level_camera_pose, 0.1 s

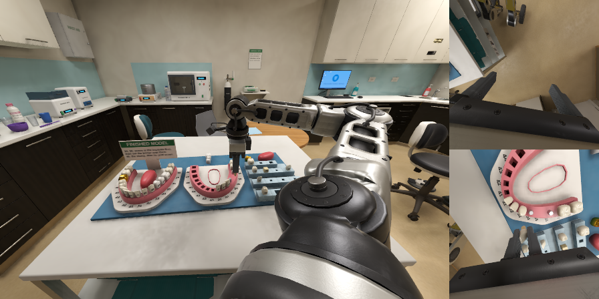R 39 302 435, 0 100 2, 3 -2 100, 14. L -444 47 -166, 0 100 0, -53 0 -85, 110. Base. Head -58 28. Camera 1287, 0 47 88, 100 0 0
R510576359500600502503498600014 L389512208500600500447500415110 B500500500 E500500

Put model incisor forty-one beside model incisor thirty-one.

R496576355500600502507498600000
